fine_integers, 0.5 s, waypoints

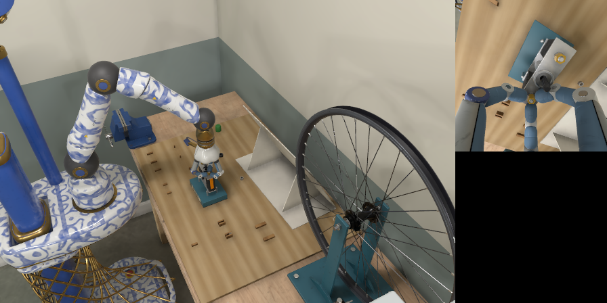R 460 -128 133, -1 0 -100, 100 -2 -1, 14, tips 0 -15 132, 12 8 132, -13 7 132. Base. Camera 127 -1099 1140, 29 69 -66, 90 -42 -4
45951,-12834,13259,-22431,-21951,76,1386,0,-1515,13209,1241,813,13178,-1291,722,13214,0,0,0

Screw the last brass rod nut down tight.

45897,-12784,13304,-21320,-23001,62,1427,0,-1449,13209,1228,712,13296,-1212,716,13279,7,14,10
